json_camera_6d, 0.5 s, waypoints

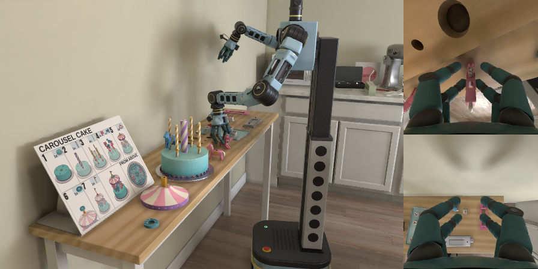R 137 -485 2405, -46 77 44, 39 -27 88, 34, tips 19 -25 131, 19 25 131, -19 25 131, -19 -25 131. L 105 30 1908, 14 98 14, 75 -20 63, 32, tips 19 24 131, 19 -24 131, -19 -14 132, -19 15 132. Base. Camera 1483, 0 -96 -29
{"right": {"position": [0.137, -0.485, 2.405], "rotation": [-0.799, -0.576, 0.176, 0.390, -0.272, 0.880], "gripper": 0.034, "thumb": [0.019, -0.025, 0.131], "index": [0.019, 0.025, 0.131], "middle": [-0.019, 0.025, 0.131], "ring": [-0.019, -0.025, 0.131]}, "left": {"position": [0.105, 0.030, 1.908], "rotation": [-0.642, -0.013, 0.767, 0.754, -0.197, 0.627], "gripper": 0.032, "thumb": [0.019, 0.024, 0.131], "index": [0.019, -0.024, 0.131], "middle": [-0.019, -0.014, 0.132], "ring": [-0.019, 0.015, 0.132]}, "base": [0.000, 0.000, 0.000]}

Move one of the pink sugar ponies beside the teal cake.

{"right": {"position": [0.136, -0.485, 2.405], "rotation": [-0.799, -0.576, 0.176, 0.390, -0.272, 0.880], "gripper": 0.034, "thumb": [0.019, -0.025, 0.131], "index": [0.019, 0.025, 0.131], "middle": [-0.019, 0.025, 0.131], "ring": [-0.019, -0.025, 0.131]}, "left": {"position": [0.106, 0.023, 1.904], "rotation": [-0.653, -0.106, 0.750, 0.754, -0.192, 0.629], "gripper": 0.032, "thumb": [0.019, 0.024, 0.131], "index": [0.019, -0.024, 0.131], "middle": [-0.019, -0.001, 0.127], "ring": [-0.019, 0.001, 0.127]}, "base": [0.000, 0.000, 0.000]}
